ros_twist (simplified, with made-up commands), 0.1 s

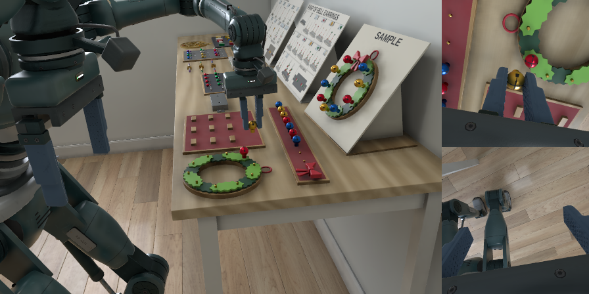R 281 -289 1044, 0 0 -100, 0 -100 0, 110. L 458 169 904, 2 0 -100, -97 -22 -2, 20. Base. Camera 503 -670 1253, -13 89 -43, 99 11 -7

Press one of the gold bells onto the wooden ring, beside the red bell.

right_twist: {linear: {x: 0.000, y: 0.000, z: 0.000}, angular: {x: 0.00, y: 0.00, z: 0.00}}
right_gripper: {position: 0.110}
left_twist: {linear: {x: -0.156, y: 0.016, z: -0.065}, angular: {x: 0.02, y: -0.02, z: 0.11}}
left_gripper: {position: 0.011}
cmd_vel: {linear: {x: 0.000, y: 0.000}, angular: {z: 0.00}}
